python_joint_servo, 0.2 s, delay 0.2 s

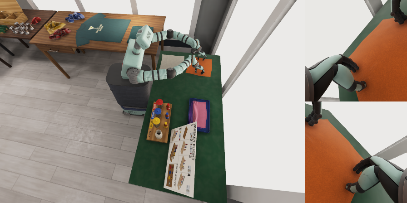R joints 114 21 -88 52 87 -79 97, 734 22 13, 2 0 -100, 99 -17 2, 39, tips 12 14 104, 18 64 105, 4 66 105. L joints 97 53 -70 65 88 -62 46, 767 212 13, 2 0 -100, -99 16 -2, 37, tips 13 -15 104, 18 -64 105, 3 -66 105. Torso joints 89. Base. Camera 433 -961 1129, -11 48 -87, 99 11 -6
right.servo_j([1.991, 0.369, -1.540, 0.909, 1.513, -1.371, 1.685])
right.gripper.move(0.039)
right.move_thumb(0.012, 0.014, 0.104)
right.move_index(0.018, 0.064, 0.105)
right.move_middle(0.004, 0.066, 0.105)
left.servo_j([1.697, 0.930, -1.227, 1.129, 1.541, -1.088, 0.805])
left.gripper.move(0.037)
left.move_thumb(0.013, -0.015, 0.104)
left.move_index(0.018, -0.064, 0.105)
left.move_middle(0.003, -0.066, 0.105)
torso.move(0.089)
base.move(0.000, 0.000, 0.000)

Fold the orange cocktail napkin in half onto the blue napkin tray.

right.servo_j([1.989, 0.367, -1.543, 0.907, 1.507, -1.368, 1.687])
right.gripper.move(0.037)
right.move_thumb(0.013, 0.014, 0.105)
right.move_index(0.017, 0.064, 0.105)
right.move_middle(0.004, 0.064, 0.105)
left.servo_j([1.695, 0.931, -1.227, 1.130, 1.536, -1.083, 0.805])
left.gripper.move(0.025)
left.move_thumb(0.014, -0.024, 0.103)
left.move_index(0.018, -0.057, 0.105)
left.move_middle(0.003, -0.061, 0.104)
